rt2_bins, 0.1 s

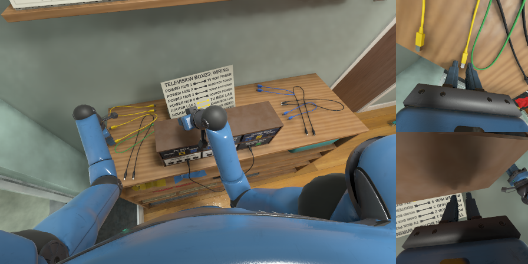R 490 -20 221, 57 38 -73, -39 90 17, 22. L 563 365 31, 0 0 -100, -89 -46 0, 21. Base. Camera 98 -12 758, 52 -9 -85, -17 -99 0

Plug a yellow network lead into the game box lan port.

0 128 128 128 128 128 128 196 128 128 125 128 128 128 199 128 128 128
